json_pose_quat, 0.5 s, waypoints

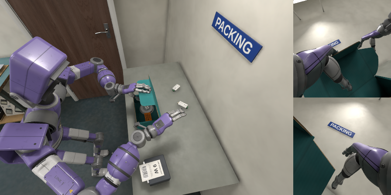R 696 -117 221, 77 29 -57, 54 19 82, 96, tips 15 -11 123, 21 105 124, 4 105 125, -13 106 122. L 561 78 203, 81 -29 -52, -48 18 -86, 96, tips 15 11 123, 21 -106 124, 4 -107 125, -12 -106 122. Base. Camera 521 -446 848, 7 62 -78, 99 -15 -4
{"right": {"position": [0.696, -0.117, 0.221], "rotation": [0.263, 0.508, 0.726, 0.382], "gripper": 0.096, "thumb": [0.015, -0.011, 0.123], "index": [0.021, 0.105, 0.124], "middle": [0.004, 0.105, 0.125], "ring": [-0.013, 0.106, 0.122]}, "left": {"position": [0.561, 0.078, 0.203], "rotation": [0.283, -0.500, 0.713, -0.402], "gripper": 0.096, "thumb": [0.015, 0.011, 0.123], "index": [0.021, -0.106, 0.124], "middle": [0.004, -0.107, 0.125], "ring": [-0.012, -0.106, 0.122]}, "base": [0.000, 0.000, 0.000]}

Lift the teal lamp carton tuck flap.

{"right": {"position": [0.698, -0.117, 0.220], "rotation": [0.262, 0.509, 0.726, 0.382], "thumb": [0.016, -0.011, 0.123], "index": [0.021, 0.105, 0.125], "middle": [0.004, 0.106, 0.125]}, "left": {"position": [0.564, 0.080, 0.188], "rotation": [0.279, -0.504, 0.716, -0.395], "gripper": 0.094, "index": [0.020, -0.095, 0.127], "middle": [0.004, -0.101, 0.126], "ring": [-0.012, -0.103, 0.122]}}
